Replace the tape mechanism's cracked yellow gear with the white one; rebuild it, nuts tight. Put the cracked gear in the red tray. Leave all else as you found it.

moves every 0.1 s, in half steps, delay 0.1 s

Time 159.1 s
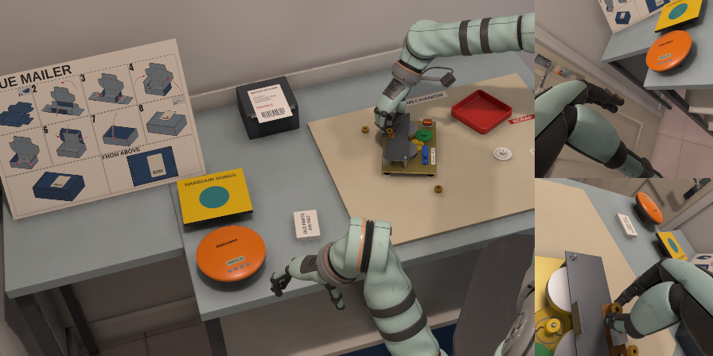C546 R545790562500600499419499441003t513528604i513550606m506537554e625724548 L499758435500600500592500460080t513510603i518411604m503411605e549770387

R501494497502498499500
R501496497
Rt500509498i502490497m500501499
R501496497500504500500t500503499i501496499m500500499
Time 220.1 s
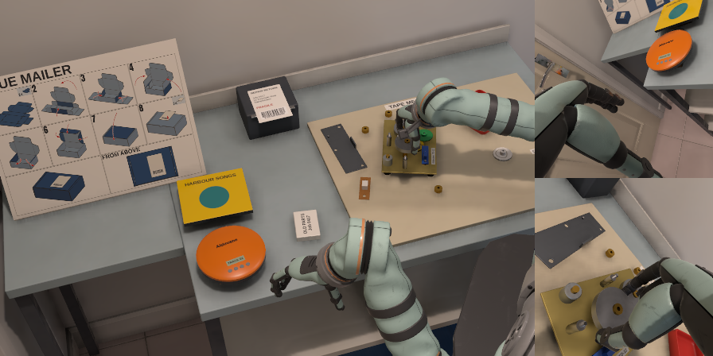C546 R554789553501600500467500594031t513510605i513569606m505537553e634760519 L499759434500600500592500460080t513510603i518411604m503411605e549770387

R566484514
R582492519
R589502521
R582520519
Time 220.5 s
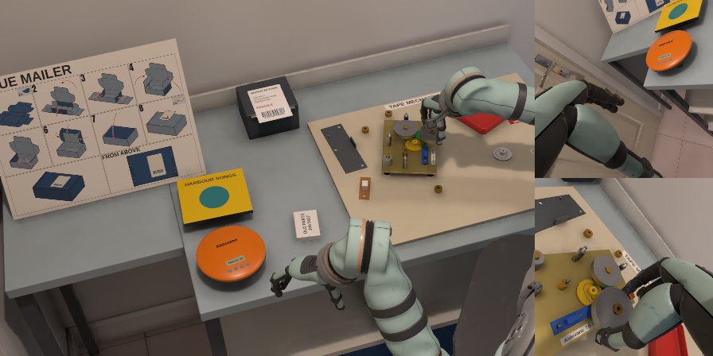C546 R569788557500600500467500594031t513510605i513569606m505537553e647755518 L499758434500600500592500460080t513510603i518411604m503411605e550770387

R568538515e563470479
R543544509e539484483
R522540503e516498486
R508532499e505506490
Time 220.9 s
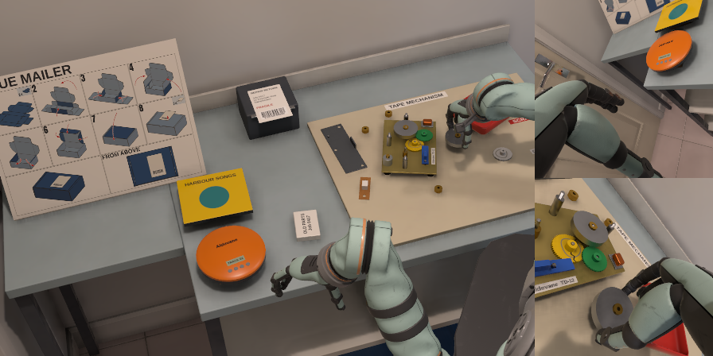C546 R582796560500600500467500594031t513510605i513569606m505537553e660749514 L499758434500600500592500460080t513510603i518411604m503411605e549770387

R502522499503500501500e500506494
R499514498
R501508497
R501502497
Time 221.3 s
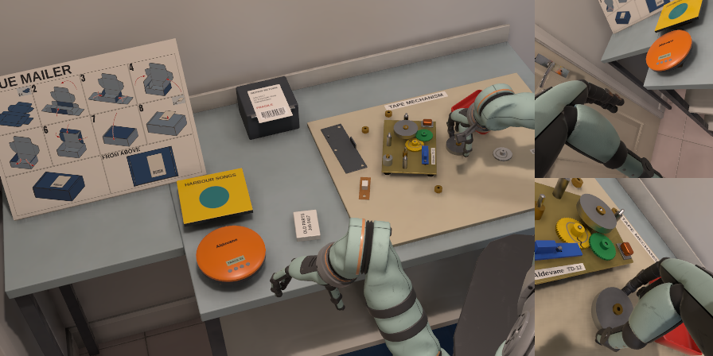C546 R582801560500600501467499594031t512510605i513569606m505537553e660750513 L499758434500600500592500460080t513510603i518411604m503411605e549770388

hold
hold
R500496500
hold
hold
